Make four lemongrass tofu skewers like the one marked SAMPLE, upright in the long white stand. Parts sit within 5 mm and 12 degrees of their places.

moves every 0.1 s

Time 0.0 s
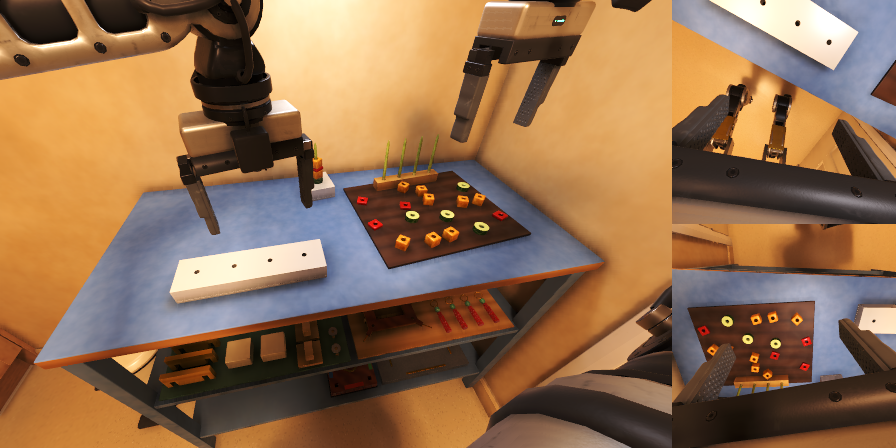C540 R553533337500600500410500455110e605492289 L477553317500600500590500545110e422506271

hold
L494500497
L485500493
L478500489
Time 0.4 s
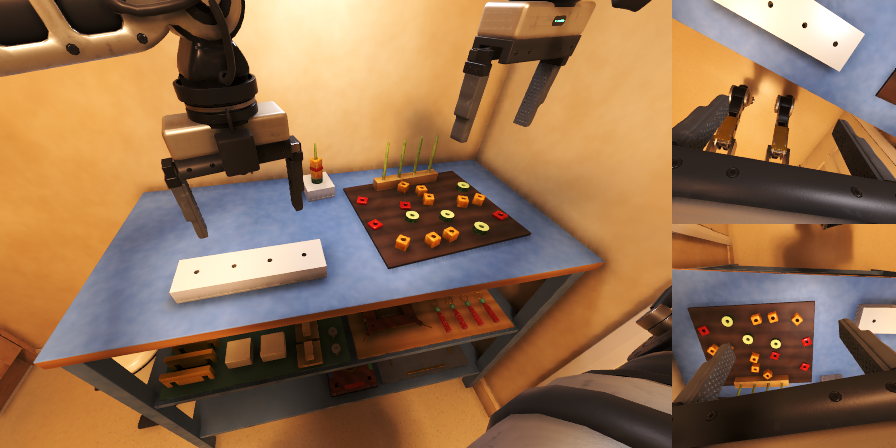C540 R553533337500600500410500455110e605492289 L473553315500600500590500545110e419506270

L473500487
L470500485
L468500484
L466500483
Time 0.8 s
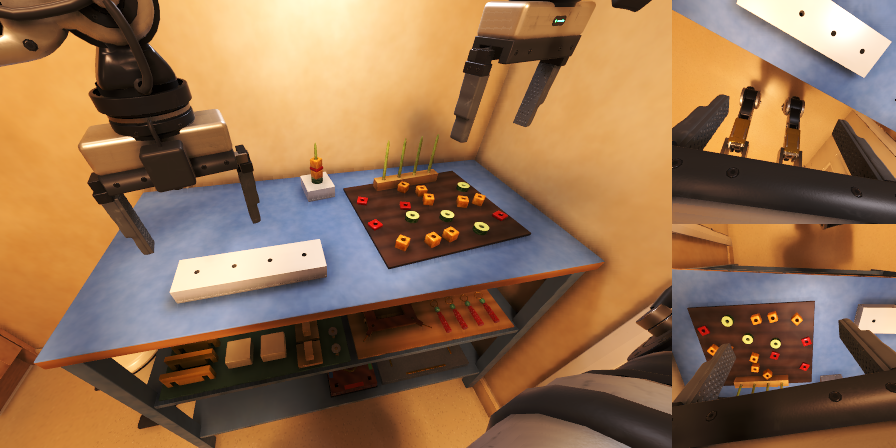C540 R553533337500600500410500455110e605492289 L459553308500600500590500545110e407507262

L464500482
L464500482
L464500482e475501472
L464500483
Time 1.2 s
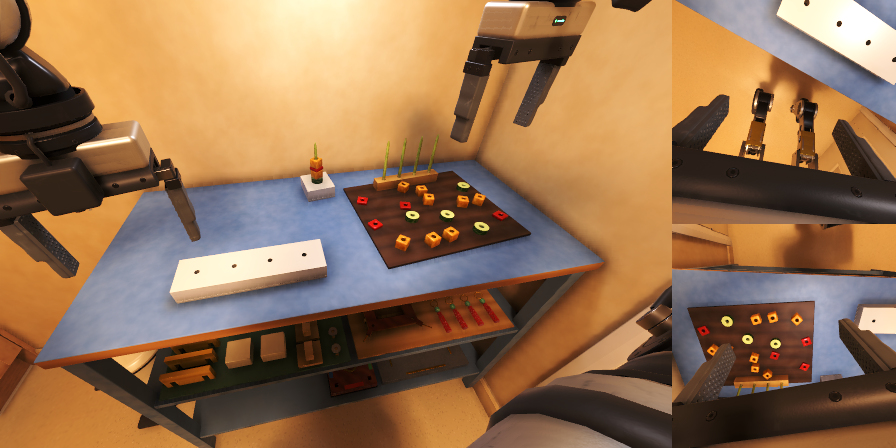C540 R553533337500600500410499455110e605492289 L443553300500600500590500544110e395508251

L465499483
L468500484
L470500485
L473500487
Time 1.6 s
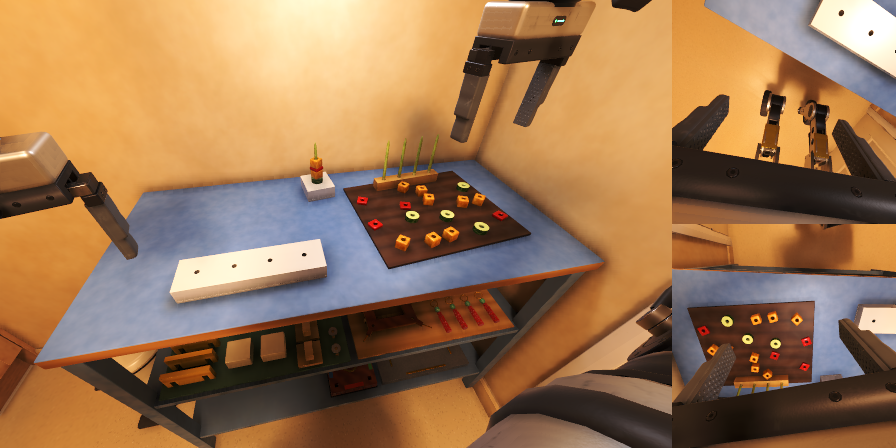C540 R553533337500600500410500455110e605492289 L429553293500600500590500545110e386511239

L477500488
L485500492
L494500497
L499500500
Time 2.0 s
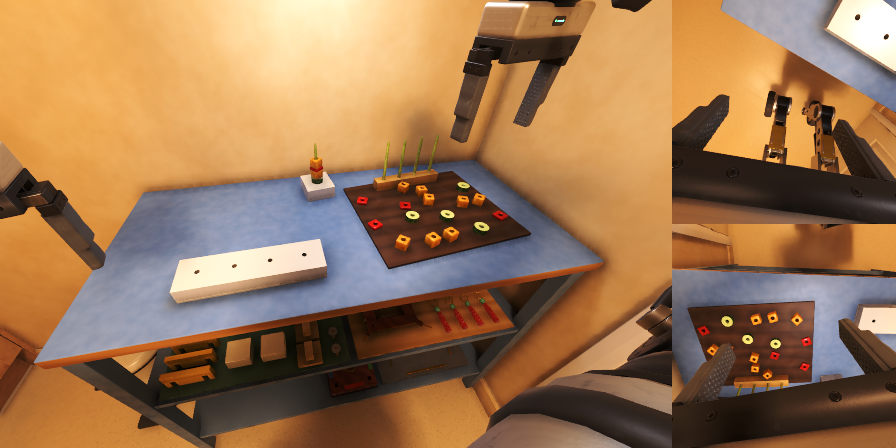C540 R553533337500600500410500455110e605492289 L424553290500600500590500545110e383513233

hold
hold
B500500506
B500500520
R499500500 B500500537
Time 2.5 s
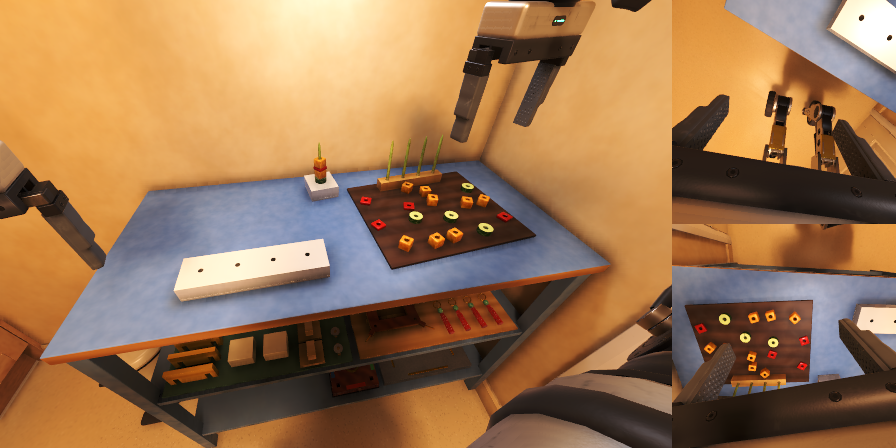C540 R553533337500600500410500455110e604492289 L424553290500600500590500545110e383513233

L499500499 B500500551
L499500499 B500500558
R499500500 B500500558
L500500500 B500500551
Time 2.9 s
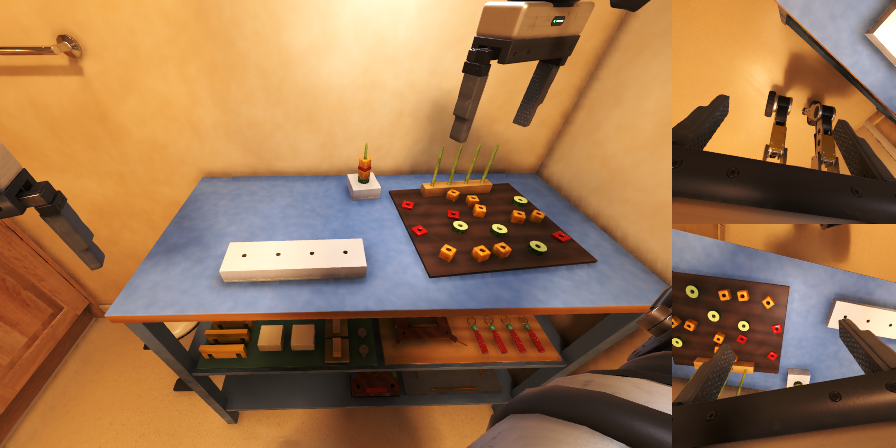C540 R553533337500600500410500455110e604492289 L424553290500600500590500545110e383513233

B500500537
R501500500 B500500519
R502500500
R502500500 L501500501
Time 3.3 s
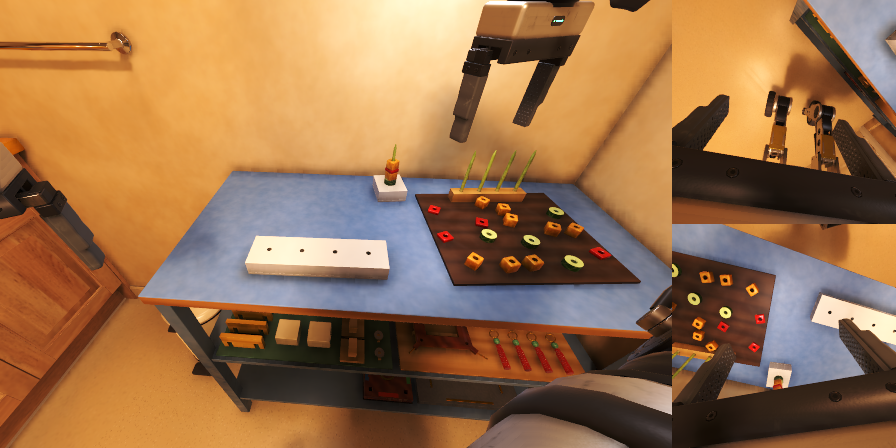C540 R553533337500600500410500455110e605492289 L424553290500600500590500545110e383513233

hold
hold
hold
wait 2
R500500501
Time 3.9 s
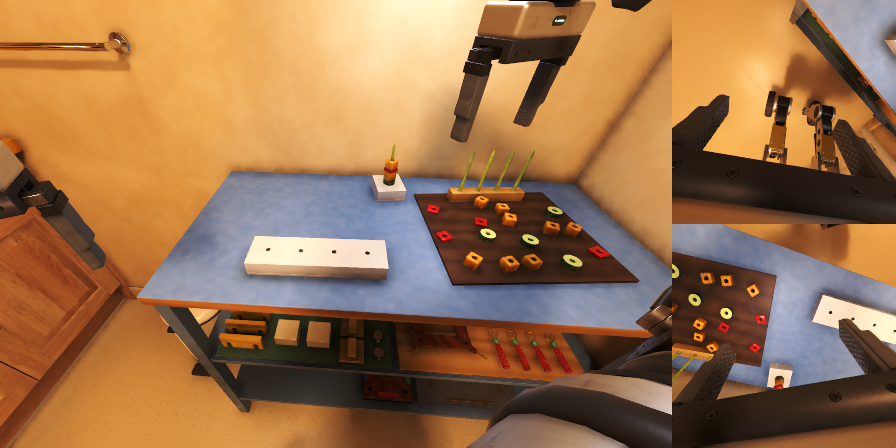C540 R553533337500600500410500455110e605492289 L424553291500600500590500545110e383513233

R499500502502500501500
R499500504504501502500
R499500506505501503500e503502496
R498499509506501504500e503501495
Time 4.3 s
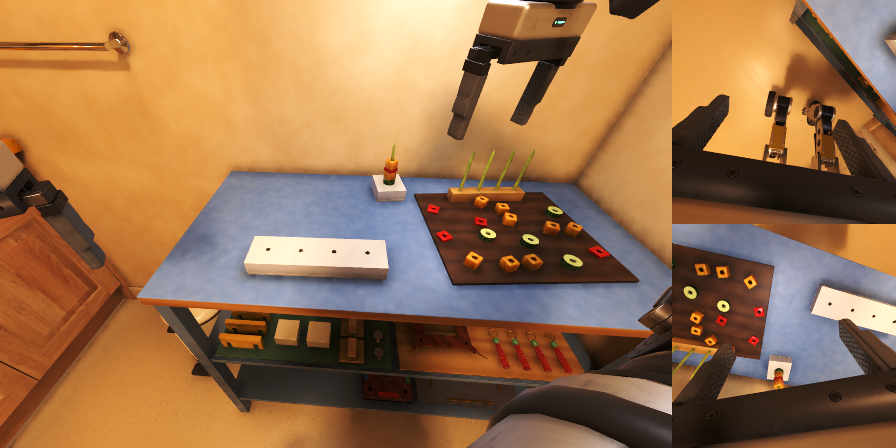C540 R553532339496600506410499456110e606493288 L424553291500600500590500545110e383513233

R497499511508501505500e505503495
R496498513510501506500e507505495
R495497515511501507500e507506494
R494495517513501509500e507507493
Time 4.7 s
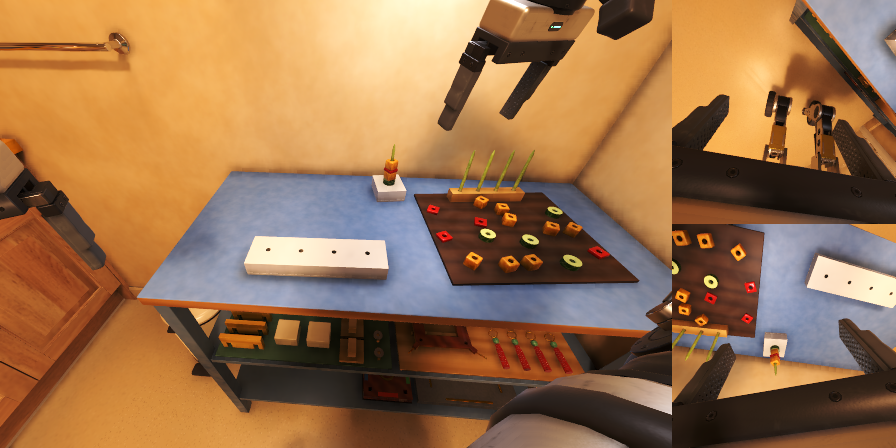C540 R551531346486597522410497458110e608495286 L424553291500600500590500545110e383513233

R493492519514501510500e508509493
R492490520515501510500e509510494
R491487520517500511500e509511493
R489483520519499512500e510512492
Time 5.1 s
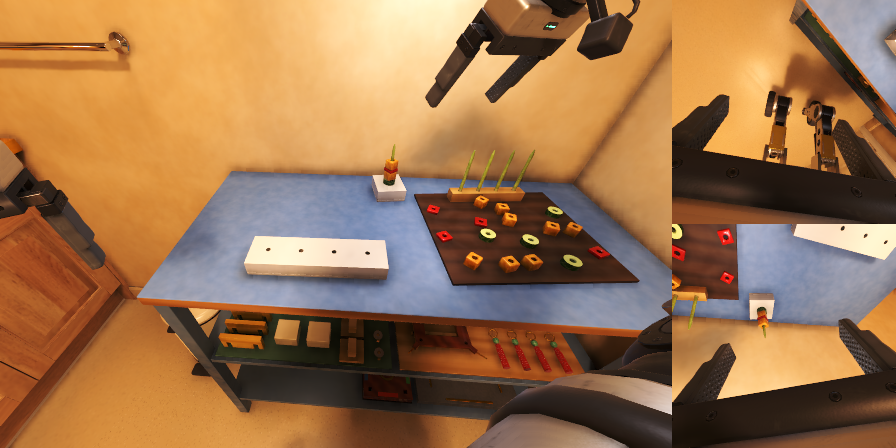C540 R547526354471585544410492457110e612499282 L424553291500600500590500545110e383513233

R487479519520498513500e509513493
R486475518521497514500e509515494
R484471515522496515500e509518495
R482466512523495515500e508518497
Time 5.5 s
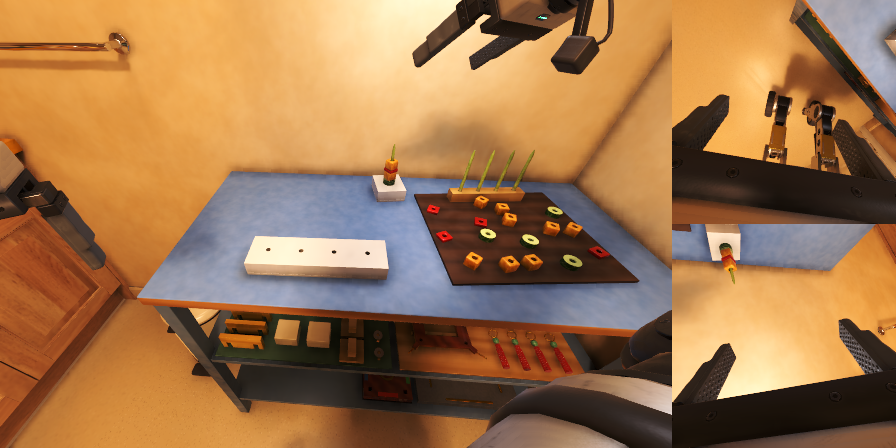C540 R540514362452558566415488449110e616506280 L424553291500600500590500545110e383513233

R480462508523494516500e507518499
R480461505524494517500e506519500
R480462503523493518500e504517502
R480467502521493518500e502518507
